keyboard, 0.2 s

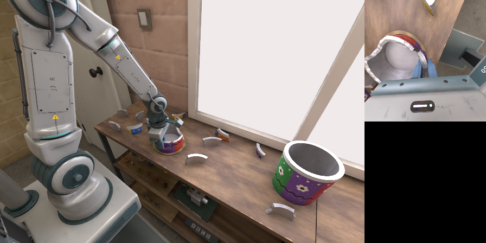R -99 509 513, 2 100 5, -24 5 -97, 13. Camera 579, -1 60 80, 100 2 0

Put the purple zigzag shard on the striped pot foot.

> f1 w5 e1 x13
